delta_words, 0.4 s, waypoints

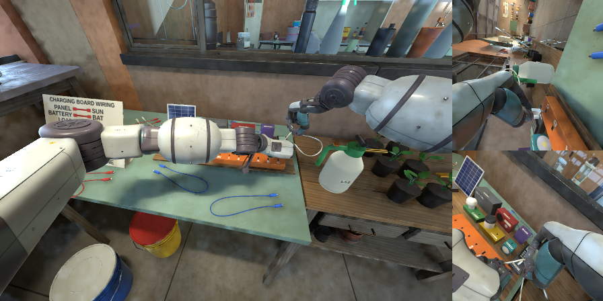R 272 384 552, 1 100 0, -17 0 99, 0, tips 24 48 134, 28 64 136, 9 56 80. L 234 472 532, 31 65 69, -95 18 26, 0, tips 21 -46 153, 25 -68 155, 9 -55 83. Base. Camera 573, 0 66 75, 100 0 0

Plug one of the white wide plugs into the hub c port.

R right 0 open 1t501505498i501495497m500499501 L right 1 down 5 tipnear 5 ccw 1 tipleft 2t501496499i501504499m500500500 B500500500
